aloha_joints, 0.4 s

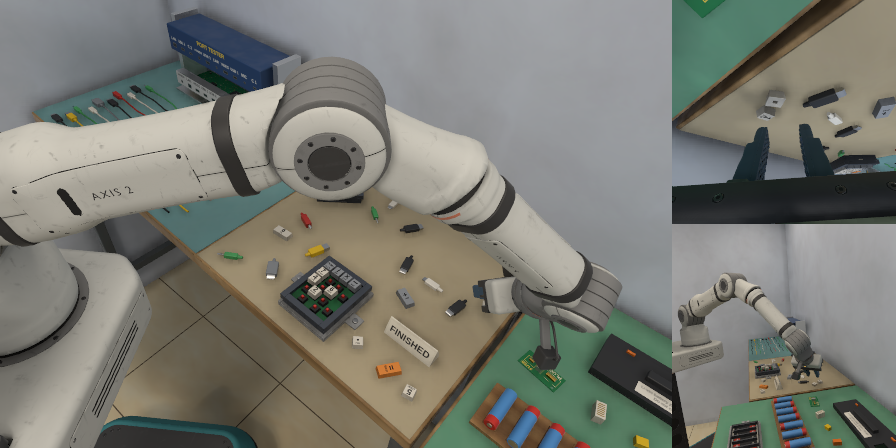R joints 86 67 64 44 67 53, 248 -645 871, 62 18 -76, -28 96 0, 30. Torso joints 566. Base. Camera -259 -408 1479, 72 3 -69, 9 -100 4
[1.498, 1.175, 1.114, 0.761, 1.161, 0.931, 0.27, 0.566, 0.000, 0.000, 0.000]

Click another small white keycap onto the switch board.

[1.535, 1.113, 1.329, 1.042, 0.945, 0.923, 0.27, 0.566, 0.000, 0.000, 0.000]
